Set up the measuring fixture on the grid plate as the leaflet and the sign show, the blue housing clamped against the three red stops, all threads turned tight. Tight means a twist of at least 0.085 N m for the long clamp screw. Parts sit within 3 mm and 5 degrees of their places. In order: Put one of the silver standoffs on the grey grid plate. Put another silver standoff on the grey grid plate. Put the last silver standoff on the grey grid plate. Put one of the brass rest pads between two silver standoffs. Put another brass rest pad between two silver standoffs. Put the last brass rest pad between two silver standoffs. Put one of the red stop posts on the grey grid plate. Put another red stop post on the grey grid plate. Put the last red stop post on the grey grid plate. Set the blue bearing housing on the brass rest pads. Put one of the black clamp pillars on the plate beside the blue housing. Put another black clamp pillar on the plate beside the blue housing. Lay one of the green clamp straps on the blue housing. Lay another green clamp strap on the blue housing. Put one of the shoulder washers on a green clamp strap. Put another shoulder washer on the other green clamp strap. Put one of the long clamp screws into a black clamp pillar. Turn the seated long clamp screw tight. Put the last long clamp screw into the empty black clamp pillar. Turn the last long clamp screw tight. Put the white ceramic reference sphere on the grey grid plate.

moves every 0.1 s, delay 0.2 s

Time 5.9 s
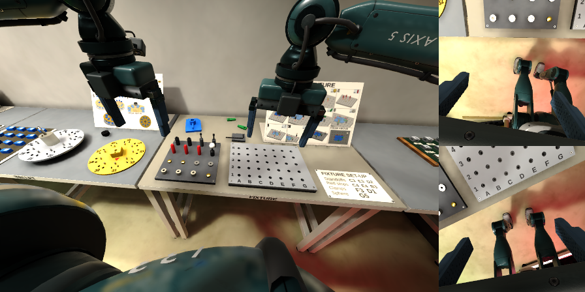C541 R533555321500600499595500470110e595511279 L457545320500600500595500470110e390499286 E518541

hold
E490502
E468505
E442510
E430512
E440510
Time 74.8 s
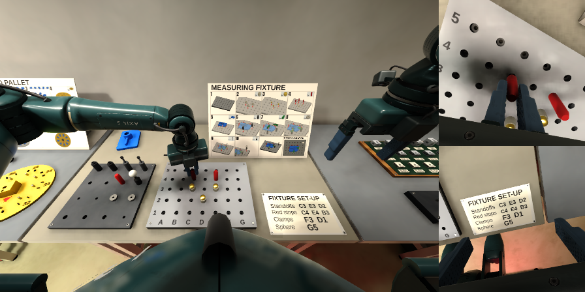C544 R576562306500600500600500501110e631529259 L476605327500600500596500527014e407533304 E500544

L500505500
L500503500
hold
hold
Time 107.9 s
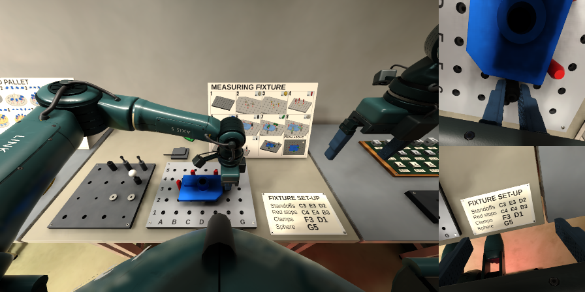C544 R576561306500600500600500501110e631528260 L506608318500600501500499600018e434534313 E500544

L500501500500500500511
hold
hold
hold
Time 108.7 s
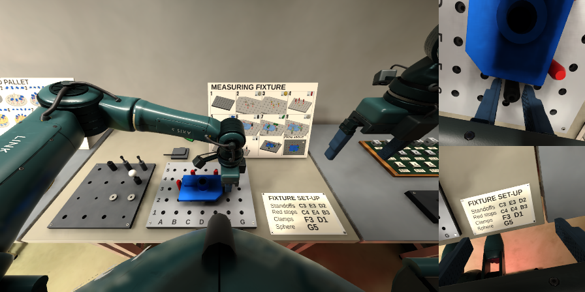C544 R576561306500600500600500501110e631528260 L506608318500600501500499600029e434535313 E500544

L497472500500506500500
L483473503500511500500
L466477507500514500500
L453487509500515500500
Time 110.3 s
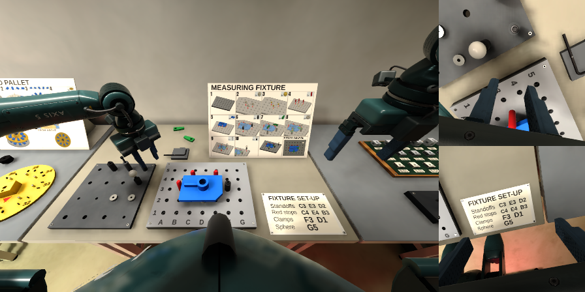C544 R576562306500600500600500501110e631529259 L439593330500600500568500573036e382531284 E500544

L445500512500516501500
L446500512500516501500
L446501511500516500500
L452509510501514500500
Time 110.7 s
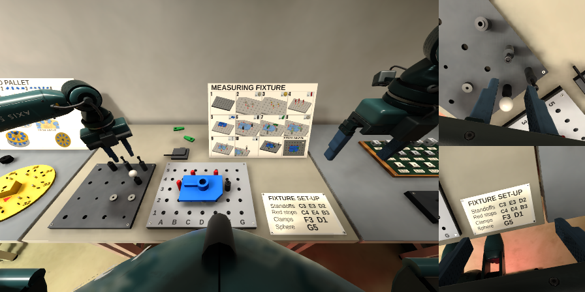C544 R576562306500600500600500501110e631529259 L412593335500600500585500553036e374533271 E500544

L461517508501511501500
L477523505500506501500
L493522502
L500514501
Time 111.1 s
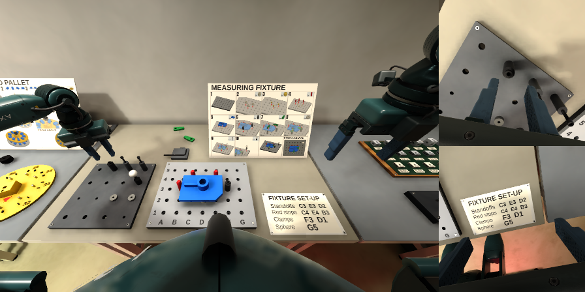C544 R576562306500600500600500501110e631529259 L396598338500600500592500540036e372535268 E500544

L501505500
hold
hold
L500506500
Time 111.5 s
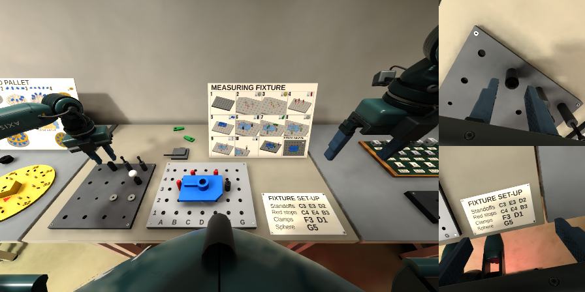C544 R576562306500600500600500501110e631529259 L396603339500600500592500539036e372537268 E500544

L500511500
L500513500e501500501
L500513500e502498502
L500512500e501501503
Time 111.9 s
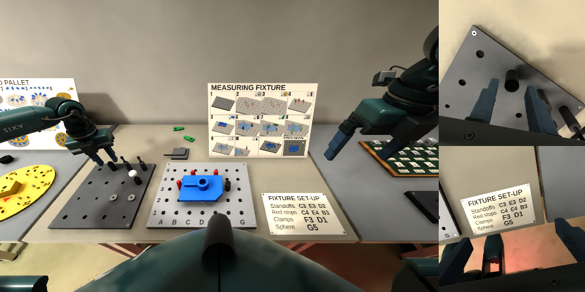C544 R576562306500600500600500501110e631529259 L396606338500600500592500539036e372537268 E500544

L500510500
L500506500
hold
hold
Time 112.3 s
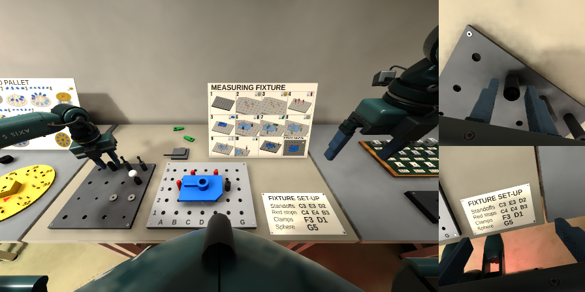C544 R576562306500600500600500501110e631529259 L396610339500600500592500539036e373538269 E500544

L500500500500500500464
hold
hold
hold
hold
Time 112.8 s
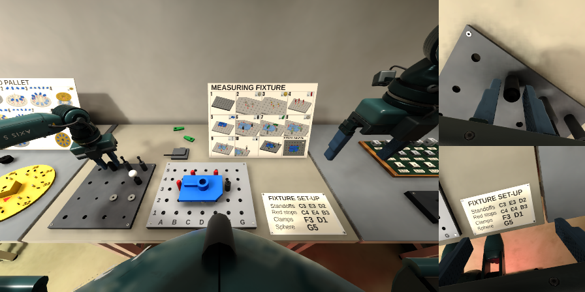C544 R576562306500600500600500501110e631528259 L396611339500600500592500539026e373538269 E500544

hold
L500498500
L500490500500501500500
L502479500500502500500
L506466497500503500500
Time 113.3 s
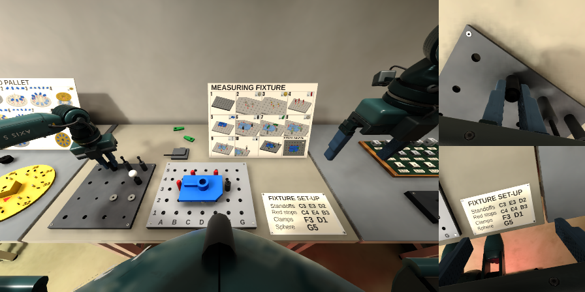C544 R576562306500600500600500501110e631528259 L396611338500600500592501539018e373538269 E500544

L513457494500505500500
L526459488500506500500
L537468483500506500500
L544482479500505500500
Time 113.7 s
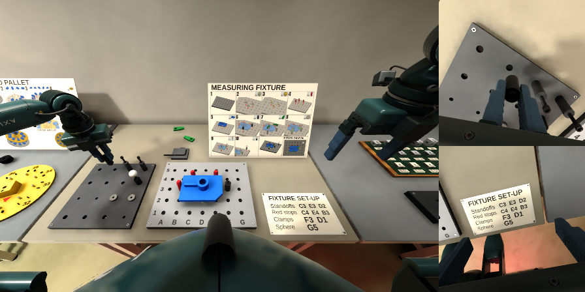C544 R576562306500600500600500501110e631528259 L399598337500600500594500535018e372535267 E500544

L548492477499505500500e503493506
L551498476499506500500
L551499476500506500500
L550500476500506499500
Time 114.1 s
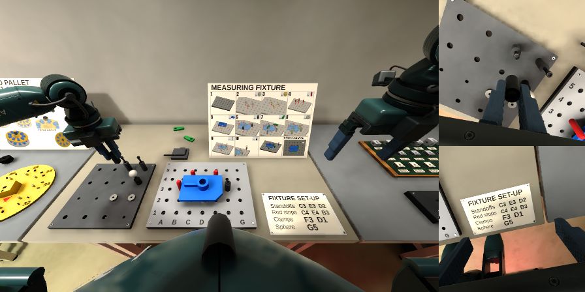C544 R576562306500600500600500501110e631528259 L416588329499600501596501527018e373532268 E500544

L550501476499506499500
L550501476499506500500e517493526
L550500477500506500500e520491528
L551499476500506499500e524492530
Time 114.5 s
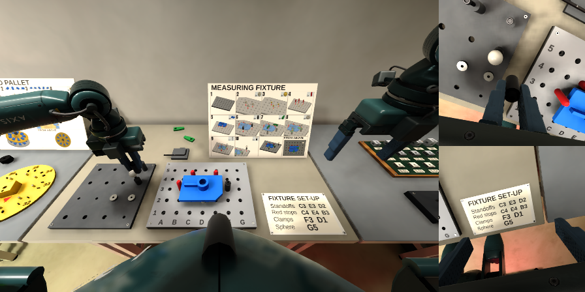C544 R576562306500600500600500501110e631529260 L438588319499600501598501519018e377531276 E500544

L550500476499506499500e531493533
L550501476499506500500
L550502477500506500500
L547509478500505499500
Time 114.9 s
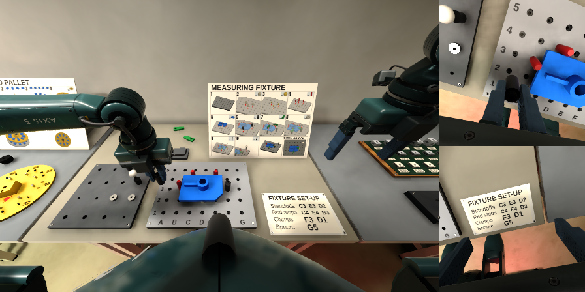C544 R576562306500600500600500501110e631528260 L459588310499600501599501510018e388527289 E500544

L544517479500505499500
L535527484
L524533489e528515516
L512532494e516515509
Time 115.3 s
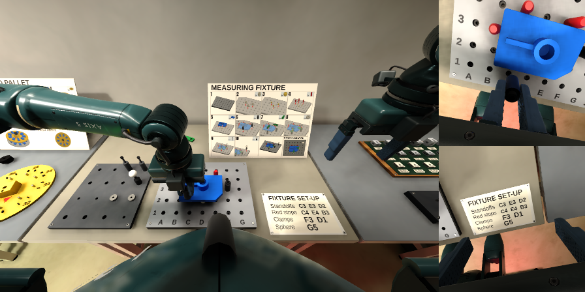C544 R576562306500600500600500501110e631528259 L482593299499600501600501501018e410529305 E500544

Re500503500 L505525498e507513505
L501514500
L500505500
hold
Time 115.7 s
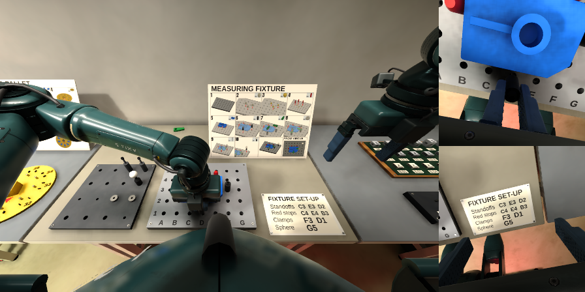C544 R576562306500600500600500501110e631529259 L486605297499600501600501501018e414534308 E500544

hold
L500501500
L501502500
L501504500
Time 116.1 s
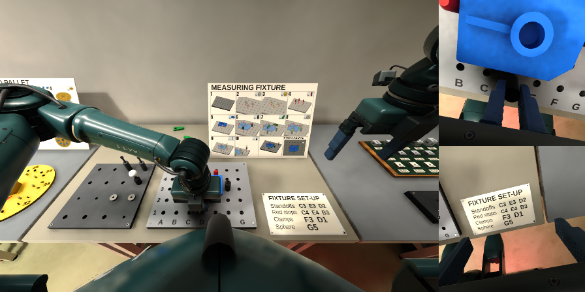C544 R576561306500600500600500501110e631529260 L486606297500600501600500501018e414534308 E500544

L500505500
L500505500
L500504500
hold
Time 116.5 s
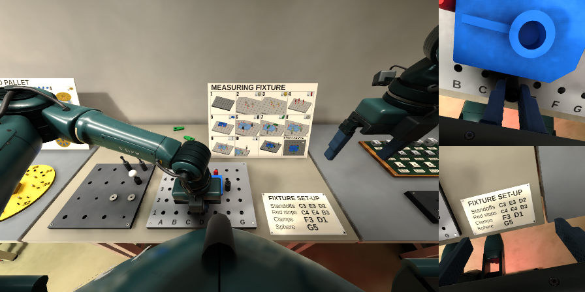C544 R576562306500600500600500501110e631529260 L487608297499600501600500501018e415535308 E500544

L500501500
hold
hold
L500500500500500500511
hold
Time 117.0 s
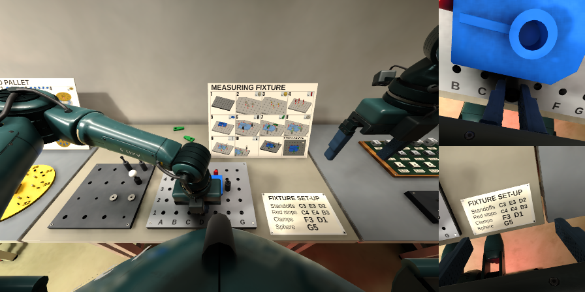C544 R576562306500600500600500501110e631529260 L487609297500600501600500501018e415536308 E500544

hold
hold
L500499500
L500492500
L500484500
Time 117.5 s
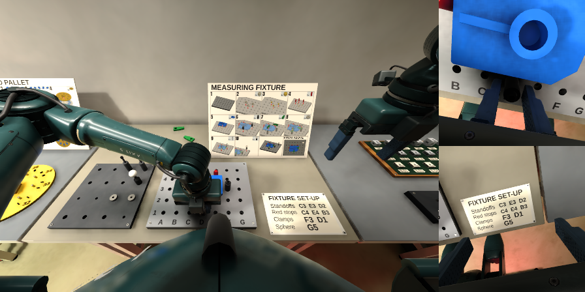C544 R576562306500600500600500501110e631529260 L487609297500600501600500501029e415536308 E500544

L499478503501500500500
L496476508502500500500
L491476523503498500500
L485480538504497500500
